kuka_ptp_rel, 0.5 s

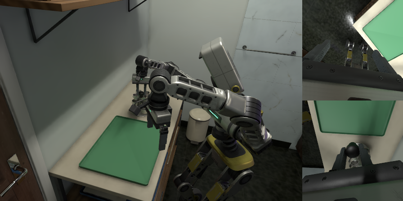R joints 112 74 -85 103 -78 113 -40, 376 -382 250, 0 0 -100, 95 -32 0, 32. L joints 142 14 -134 52 -36 104 -155, 494 176 402, 0 0 -100, 0 -100 0, 110. Torso joints 387. Base. Camera 706 674 869, -30 -80 -52, -94 33 5

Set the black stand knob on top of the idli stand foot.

R: PTP_REL {A1 29.81, A2 7.84, A3 -30.33, A4 -6.51, A5 -2.70, A6 0.97, A7 -30.51}
R: GRIP(22.5)
L: PTP_REL {A1 0.01, A2 -0.08, A3 0.02, A4 -0.19, A5 0.02, A6 0.14, A7 -0.04}
